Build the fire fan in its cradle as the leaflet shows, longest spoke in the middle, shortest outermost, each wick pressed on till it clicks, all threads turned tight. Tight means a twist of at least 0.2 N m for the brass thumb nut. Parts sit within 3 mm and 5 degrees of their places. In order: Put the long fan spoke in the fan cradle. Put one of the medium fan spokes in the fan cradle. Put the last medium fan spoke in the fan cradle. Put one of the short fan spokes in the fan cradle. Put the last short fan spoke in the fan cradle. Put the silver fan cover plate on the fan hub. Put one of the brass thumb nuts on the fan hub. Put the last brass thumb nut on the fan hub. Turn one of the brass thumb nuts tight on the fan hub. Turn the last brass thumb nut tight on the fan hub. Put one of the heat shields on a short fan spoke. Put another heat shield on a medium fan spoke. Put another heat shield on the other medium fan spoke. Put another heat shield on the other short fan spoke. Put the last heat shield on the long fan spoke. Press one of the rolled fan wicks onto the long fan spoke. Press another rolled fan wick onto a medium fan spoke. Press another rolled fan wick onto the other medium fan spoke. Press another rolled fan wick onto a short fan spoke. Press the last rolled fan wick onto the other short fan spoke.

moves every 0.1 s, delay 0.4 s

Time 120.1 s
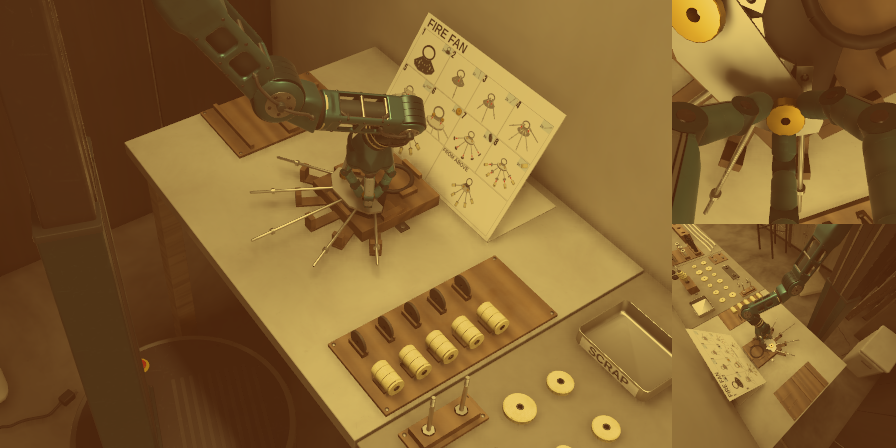C546 R515815581499600499573500432020t500482652i516509652m485509652e468733553

R501501499500559499500
R501501499500556499500i481488488m518488489
R501501499500552498500i480487488m518488489
R501501499501546497500i481487488m518488489
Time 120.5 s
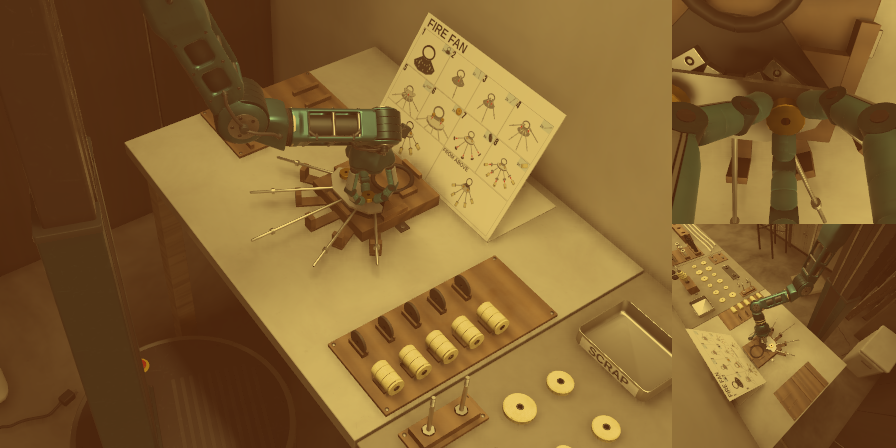C546 R516815581499600500500500400019t500482652i516509652m485509652e452740549

R500501499502539495500i481487488m518488489
R500501499502526495500
R501501500501512497500
R501501500i481487489m518488489
